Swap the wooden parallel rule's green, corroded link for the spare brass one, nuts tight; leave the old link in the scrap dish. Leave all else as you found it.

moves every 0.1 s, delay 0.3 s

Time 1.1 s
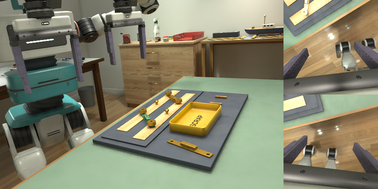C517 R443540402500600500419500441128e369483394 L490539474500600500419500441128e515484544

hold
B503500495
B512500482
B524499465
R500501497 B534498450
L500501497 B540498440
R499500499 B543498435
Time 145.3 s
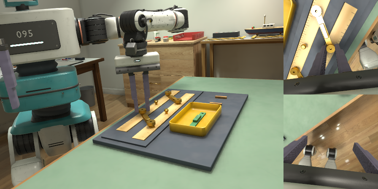C517 R418540359500600500404500472128e346483377 L499571422500600500400500507023e539506486

L499501499500558501500
L499501499500558501500e499498500
L499501500500558501500
L499501500500558501500
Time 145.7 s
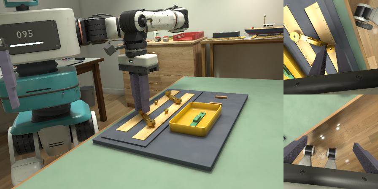C517 R418540359500600500404500472128e346483377 L499571422501600500441500581023e539506486

L499501500500558500500
L499501500500556500500
L499501500500551500500
L499501500500545501500
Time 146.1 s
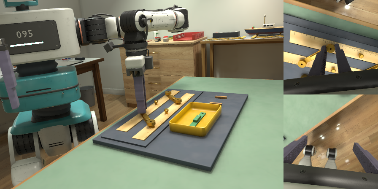C517 R418540359500600500404500472128e346483377 L499571422500600500525500597023e539506486

L499501500500538501500e499498501
L500501499500530500500
L500501499500517500500
hold
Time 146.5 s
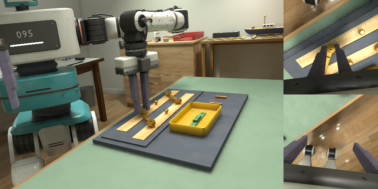C517 R418540359500600500404500472128e346483377 L499571422500600500584500554024e539507486

hold
L499501500499501500511
hold
hold
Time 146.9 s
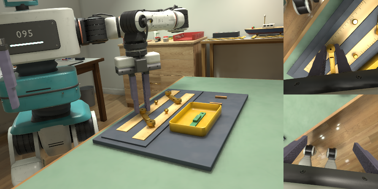C517 R418540359500600500404500472128e346483377 L499571422500600500596500529023e539506486

hold
hold
hold
L500498500
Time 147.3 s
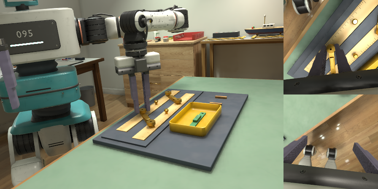C517 R418540359500600500404500472128e346483377 L499571422500600500596500528023e539506486

L500492500
L500484500500500500540
L495479503500500500540
L488476507501500500525
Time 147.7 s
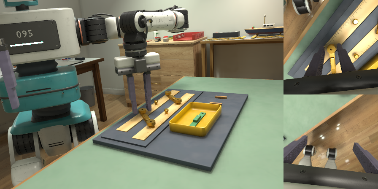C517 R418540359500600500404500472128e346483377 L498571422500600500596500528034e539506486

L481470511
L477467513
L475467514500500500500
L475471514e498484489
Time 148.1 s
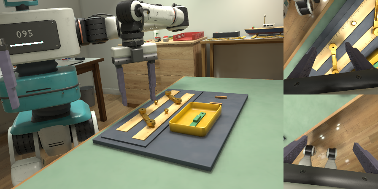C517 R418540359500600500404500472128e346483377 L496562424500600500596500528080e539504485

L479479512
L485486509
L492494505
hold
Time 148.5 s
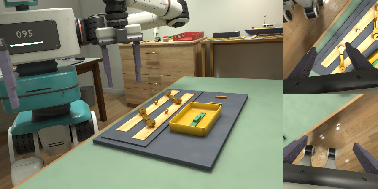C517 R418540359500600500404500472128e346483377 L486548430501600499596500528080e538499481

L500500500
hold
hold
hold
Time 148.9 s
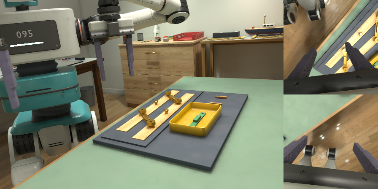C517 R418540359500600500404500472128e346483377 L482544433500600500596500528080e538497479

hold
hold
hold
hold
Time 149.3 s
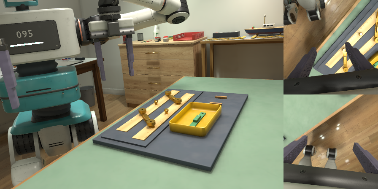C517 R418540359500600500404500472128e346483377 L482544433500600500596500528080e538497479

hold
hold
hold
hold
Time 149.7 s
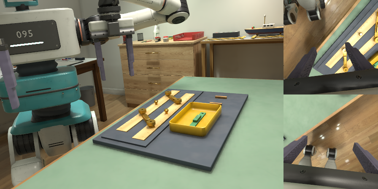C517 R418540359500600500404500472128e346483377 L482544433500600500596500528080e538497479

done
